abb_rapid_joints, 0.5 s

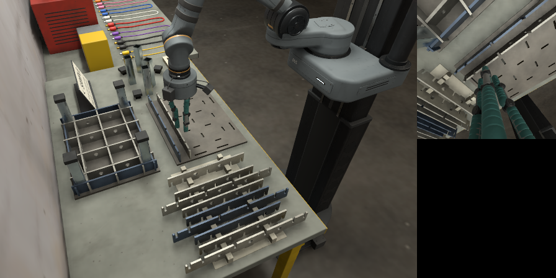R joints 17 -14 42 115 -7 26 -14, 555 -60 96, 1 0 -100, 8 -100 0, 24. Torso joints 877. Base. Camera 806 684 783, -30 -65 -70, -91 42 0
MoveAbsJ [16.6,-14.0,42.3,114.7,-6.6,26.2,-13.8], vmax, fine, tool0;
g_MoveTo 24.4;
Set_torso [876.5];
Set_base [0.0,0.0,0.0];

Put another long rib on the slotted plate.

MoveAbsJ [4.9,-12.3,41.6,116.9,-7.2,24.8,19.6], vmax, fine, tool0;
